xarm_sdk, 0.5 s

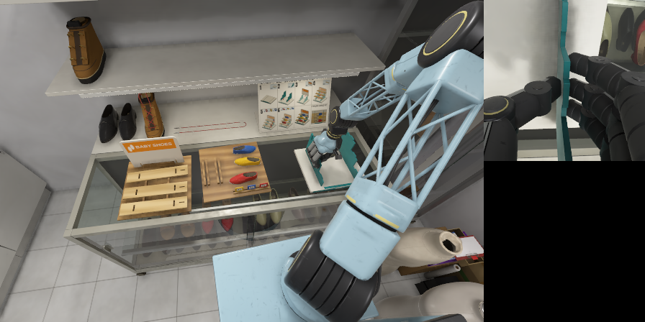R 578 -308 1000, 2 9 -100, 4 100 9, 0, tips 0 -13 175, 30 10 178, 0 10 178, -30 10 178. Base. Head -12 53. Camera 12 188 1870, 59 -12 -80, -20 -98 0
arm.set_servo_cartesian([577.8, -307.8, 1000.1, 174.8, 0.6, 177.5])
arm.set_gripper_position(0)
arm.move_thumb(0.0, -13.4, 174.9)
arm.move_index(30.3, 9.8, 177.6)
arm.move_middle(0.0, 9.8, 177.6)
arm.move_ring(-30.3, 9.8, 177.7)
base.move(0.0, 0.0, 0.0)
head.move(-11.8, 53.3)

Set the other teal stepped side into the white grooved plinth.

arm.set_servo_cartesian([577.8, -308.0, 999.9, 174.8, 0.7, 177.5])
arm.set_gripper_position(112)
arm.move_thumb(0.0, -25.0, 175.5)
arm.move_index(30.3, 21.1, 178.0)
arm.move_middle(0.0, 21.5, 178.1)
arm.move_ring(-30.3, 22.0, 178.2)
base.move(-0.1, 0.0, 0.0)
